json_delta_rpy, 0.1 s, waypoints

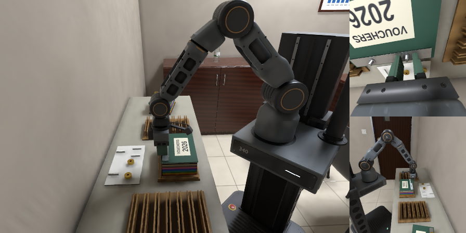R 387 -274 97, 0 0 -100, 66 75 0, 24. Base. Camera 785 213 569, -61 -64 -46, -72 69 -1

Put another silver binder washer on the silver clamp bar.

{"arm": {"position": {"x": 15.3, "y": -21.8, "z": 30.4}, "rotation": {"roll": 0.0, "pitch": 0.0, "yaw": 7.1}, "grip": 0.36}}
